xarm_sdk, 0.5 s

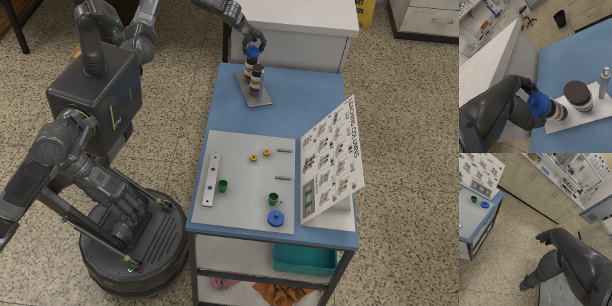R 301 -399 427, 0 0 -100, 100 0 0, 96, tips 15 -12 123, 21 106 124, 4 106 125, -13 107 122, -28 104 102. L 347 647 180, 0 0 -100, -76 -65 0, 52, tips 15 -13 124, 24 -80 125, 6 -80 125, -10 -42 56, -22 -42 51. Base. Camera 708 -855 1283, -18 63 -76, 95 32 3
right.set_servo_cartesian([301.0, -398.8, 427.2, -179.9, 0.2, 90.0])
right.set_gripper_position(850)
right.move_thumb(15.0, -12.0, 123.1)
right.move_index(21.1, 105.7, 124.2)
right.move_middle(3.9, 106.3, 125.3)
right.move_ring(-12.5, 106.7, 121.6)
right.move_little(-28.2, 104.4, 102.2)
left.set_servo_cartesian([346.6, 646.7, 180.0, 179.9, -0.2, -49.8])
left.set_gripper_position(463)
left.move_thumb(14.6, -12.8, 124.2)
left.move_index(23.5, -80.2, 125.1)
left.move_middle(5.8, -79.9, 125.0)
left.move_ring(-10.0, -42.3, 56.0)
left.move_little(-21.7, -41.6, 50.7)
base.move(0.0, 0.0, 0.0)

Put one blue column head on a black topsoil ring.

right.set_servo_cartesian([300.8, -399.0, 427.2, -179.9, 0.2, 90.0])
left.set_servo_cartesian([347.3, 646.0, 170.8, 179.9, -0.2, -49.7])
left.set_gripper_position(331)
left.move_thumb(15.3, -27.8, 122.2)
left.move_index(22.9, -72.0, 124.2)
left.move_middle(5.7, -73.0, 123.8)
left.move_ring(-10.5, -41.9, 56.7)
left.move_little(-21.3, -41.7, 50.6)
base.move(-0.1, -0.1, 0.0)
